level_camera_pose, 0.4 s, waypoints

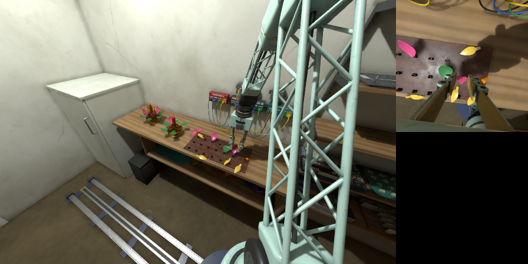R 251 604 645, -2 100 -5, 87 -1 -49, 36. Base. Head -20 37. Camera 682, 0 60 80, 100 0 0
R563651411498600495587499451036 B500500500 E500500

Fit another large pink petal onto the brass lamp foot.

R558641415498600494587499451033
